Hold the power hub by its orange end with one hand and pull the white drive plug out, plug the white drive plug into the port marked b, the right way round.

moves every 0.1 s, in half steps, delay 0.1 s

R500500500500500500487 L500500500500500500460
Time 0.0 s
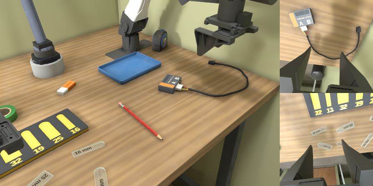C533 R433575315499600503575499566075 L544577413498600501575501567075

R510500511499494496500 L498500500500498502460
R527502526499482492500 L494498499499496504471
R549502551499466484500 L489498498497494507500
R573500575498450476500 L485498496495490509500
R588496591497440470500 L483500497494488511500
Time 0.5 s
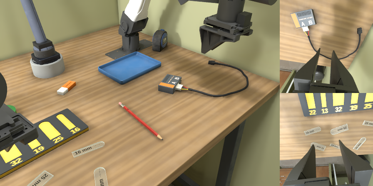C533 R439577321504600503565495576062 L542577413496600500573503568031

R595494596497438468500 L482500499494488513500
R595492598497438468500 L480500501494486513500
R598492599497436468500 L478498502494486513500
R594492600497436470500 L478498502494486513500
R589492599497436470500 L480498499494488511500
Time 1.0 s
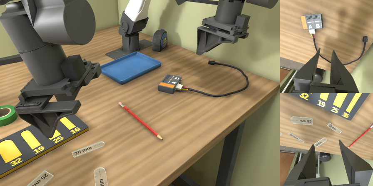C533 R462576342525596508517487598062 L538578412486599495566513574031

R588494601499436470500 L479496497494488511500
R590498603499436468500 L479496497492486512500
R592504600499438470500 L481498497492486512500
R593510596499438470500 L479502495492486512500
R595516596499436470500 L479508495492488512500
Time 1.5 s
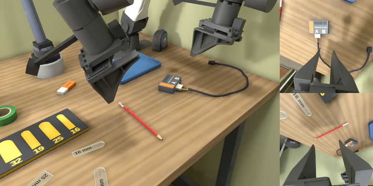C533 R484576367540588525461492592062 L533579411476597489556522580031

R593520598497436470500 L479516495491488510500
R593528598497438470500 L483520497493488509500
R591538596499440470500 L483522497493488509500
R586542589500444474500 L486520498493490507500
R576538579500450478500 L489518498493492505500
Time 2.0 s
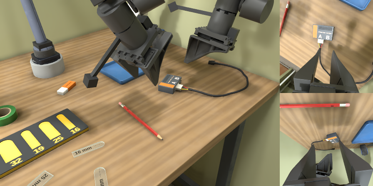C533 R502582386543580541425506566062 L530584411470594484548529583031

R559532563499462482500 L494512499494492503500
R542526546500472486500 L496506499496494503500
R527518530501482492500 L498502500496496503500
hold
hold
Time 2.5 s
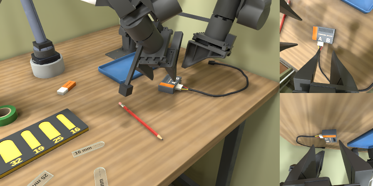C533 R512587396541576550413515547062 L529587411468593482545532584031

hold
R504520513506494501496 L499506496496496501500
R503536520509492503500 L499514494494494503500
R507548527509494503500 L501522492495492505500
R509550529 L500524490495492505500
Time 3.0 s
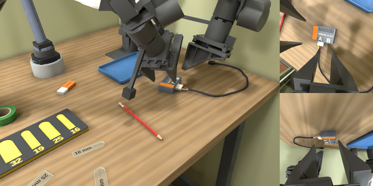C533 R513590398539575554412514545058 L529589410468592480543533584031

R507548527 L498524490495494507500
R502542524 L497522494
L497518496
L498512500501496504500
hold
